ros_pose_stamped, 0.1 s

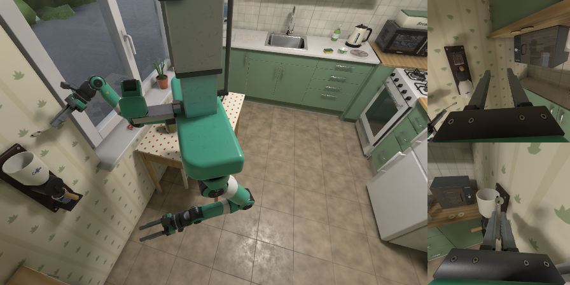R 594 -177 630, 75 56 -36, 60 -80 0, 8. L 318 229 285, 99 8 -10, -8 100 0, 38. Base. Camera 69 550 1174, -14 -65 -75, -98 22 0
right_pose: {position: {x: 0.5944, y: -0.1772, z: 0.6302}, orientation: {x: -0.782, y: -0.261, z: -0.538, w: 0.179}}
right_gripper: {position: 0.0077}
left_pose: {position: {x: 0.3185, y: 0.2290, z: 0.2855}, orientation: {x: -0.031, y: 0.741, z: 0.028, w: 0.670}}
left_gripper: {position: 0.0377}
base: {forward: 0.0000, left: 0.0000, turn_left: 0.000}

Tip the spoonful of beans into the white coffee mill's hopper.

right_pose: {position: {x: 0.5940, y: -0.1783, z: 0.6304}, orientation: {x: -0.781, y: -0.261, z: -0.538, w: 0.179}}
right_gripper: {position: 0.0000}
left_pose: {position: {x: 0.3182, y: 0.2281, z: 0.2853}, orientation: {x: -0.031, y: 0.741, z: 0.028, w: 0.670}}
base: {forward: 0.0146, left: 0.0306, turn_left: 0.026}
